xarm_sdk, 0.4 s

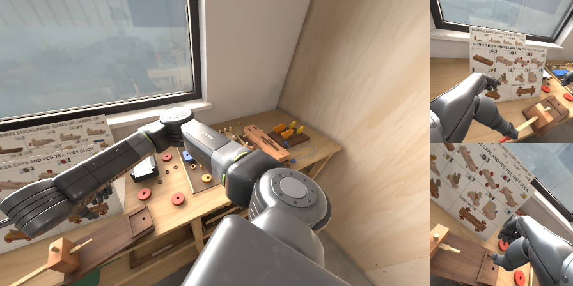R 461 -48 188, 3 -1 -100, 90 -44 3, 33, tips 15 23 124, 21 71 125, 4 70 125, -12 71 121, -28 73 109. L 605 249 226, -37 -64 -67, -87 49 0, 96, tips 15 12 123, 21 -106 124, 4 -106 125, -13 -107 122, -28 -104 102. Base. Head -56 39. Camera 54 -76 625, 41 -64 -65, -83 -56 2
right.set_servo_cartesian([460.9, -48.5, 188.4, 178.3, -0.3, 63.6])
right.set_gripper_position(288)
right.move_thumb(15.2, 22.9, 124.2)
right.move_index(20.6, 70.7, 125.4)
right.move_middle(4.1, 70.1, 124.9)
right.move_ring(-12.3, 70.9, 121.2)
right.move_little(-28.0, 72.7, 109.5)
left.set_servo_cartesian([604.7, 249.3, 225.6, 179.6, -47.8, -119.3])
left.set_gripper_position(850)
left.move_thumb(15.1, 12.0, 123.1)
left.move_index(21.1, -105.7, 124.2)
left.move_middle(4.0, -106.2, 125.3)
left.move_ring(-12.5, -106.9, 121.6)
left.move_little(-28.1, -104.4, 102.2)
base.move(0.0, 0.0, 0.0)
head.move(-56.2, 39.4)

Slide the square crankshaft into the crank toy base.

right.set_servo_cartesian([458.3, -39.7, 190.1, 178.0, 0.0, 63.8])
right.set_gripper_position(289)
right.move_thumb(15.4, 23.0, 124.2)
right.move_index(20.6, 70.8, 125.4)
right.move_ring(-12.3, 70.1, 121.2)
right.move_little(-28.0, 72.8, 109.5)
left.set_servo_cartesian([601.6, 258.8, 225.1, 180.1, -48.1, -119.4])
base.move(0.0, -24.8, -2.4)
head.move(-56.0, 39.4)
